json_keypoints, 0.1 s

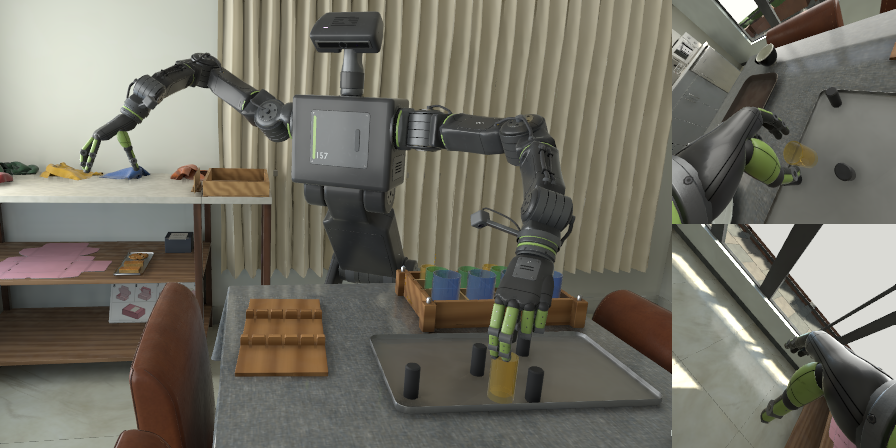R 356 -524 1007, 0 0 -100, 78 -63 0, 96, tips 15 -12 123, 21 106 124, 4 106 125, -13 107 122, -28 104 102. L 613 492 851, 0 0 -100, -99 16 0, 52, tips 15 -13 125, 24 -80 126, 6 -81 125, -10 -40 66, -22 -39 59. Base. Camera 1437 520 1219, -91 -35 -24, -37 93 4
{"right": {"points": [355.6, -524.1, 1127.3, 310.4, -487.9, 1007.2, 401.0, -560.4, 1007.3], "thumb": [15.0, -12.0, 123.1], "index": [21.1, 105.7, 124.2], "middle": [4.0, 106.3, 125.3], "ring": [-12.5, 106.7, 121.6], "little": [-28.1, 104.4, 102.2]}, "left": {"points": [613.3, 492.2, 970.7, 577.4, 498.1, 850.7, 648.8, 486.3, 850.6], "thumb": [15.5, -12.9, 124.6], "index": [23.8, -80.1, 125.8], "middle": [6.5, -80.5, 125.3], "ring": [-9.8, -40.2, 66.0], "little": [-21.5, -38.9, 59.4]}, "base": [0.0, 0.0, 0.000]}

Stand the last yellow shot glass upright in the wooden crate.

{"right": {"points": [355.3, -524.2, 1127.3, 310.4, -488.0, 1007.1, 400.9, -560.6, 1007.4], "thumb": [14.9, -12.0, 123.1]}, "left": {"points": [613.3, 492.7, 958.6, 577.4, 498.6, 838.6, 648.7, 486.8, 838.5], "thumb": [15.5, -12.2, 124.5], "index": [24.0, -80.4, 125.9], "middle": [6.4, -80.8, 125.2], "ring": [-9.9, -40.3, 65.7], "little": [-21.1, -39.0, 59.0]}}
